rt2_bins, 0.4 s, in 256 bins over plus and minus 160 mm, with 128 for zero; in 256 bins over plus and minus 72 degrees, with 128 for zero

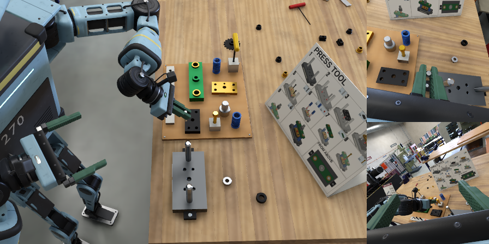R 410 -86 454, 56 83 -9, 77 -55 -33, 110. L 502 237 187, 69 22 -69, 31 -95 0, 8. Base. Camera 771 -382 1102, -24 52 -82, 93 38 -3

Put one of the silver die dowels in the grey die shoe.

0 128 128 128 128 128 128 0 148 60 116 128 128 124 255 128 128 128
